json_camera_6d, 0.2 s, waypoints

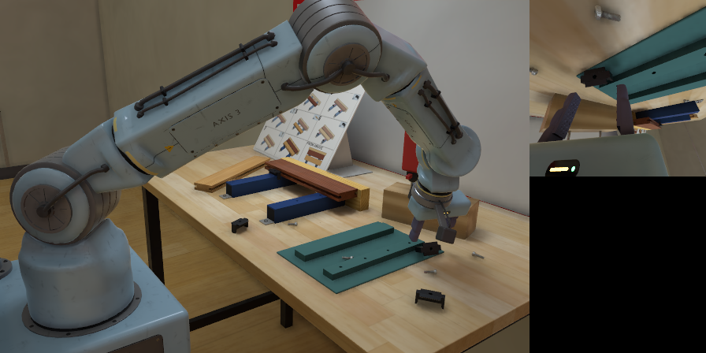R 291 110 906, -7 80 59, -97 8 -24, 57. Base. Camera 431, 0 -95 -31
{"arm": {"position": [0.291, 0.110, 0.906], "rotation": [0.240, 0.591, -0.770, -0.968, 0.085, -0.237], "gripper": 0.057}, "base": [0.000, 0.000, 0.000]}

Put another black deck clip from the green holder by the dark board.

{"arm": {"position": [0.294, 0.126, 0.910], "rotation": [0.256, 0.590, -0.766, -0.963, 0.090, -0.253], "gripper": 0.057}, "base": [0.000, 0.000, 0.000]}
